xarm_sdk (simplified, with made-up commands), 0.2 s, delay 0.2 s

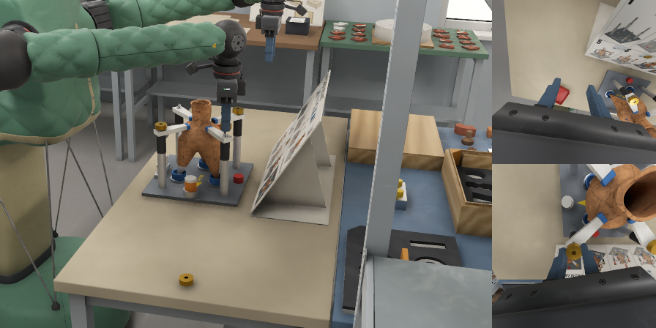R 734 -260 207, 0 0 -100, -35 94 0, 27. L 734 128 283, 0 0 -100, 16 -99 0, 50. Camera 1192 -1593 752, -26 87 -42, 95 30 3
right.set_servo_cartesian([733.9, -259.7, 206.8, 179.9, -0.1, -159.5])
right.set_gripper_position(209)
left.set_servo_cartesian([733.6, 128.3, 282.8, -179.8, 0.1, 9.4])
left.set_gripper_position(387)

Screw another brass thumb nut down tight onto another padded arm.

right.set_servo_cartesian([733.7, -259.3, 193.9, 179.9, -0.1, -159.5])
right.set_gripper_position(0)
left.set_servo_cartesian([733.3, 128.0, 282.7, -179.8, 0.0, 9.4])
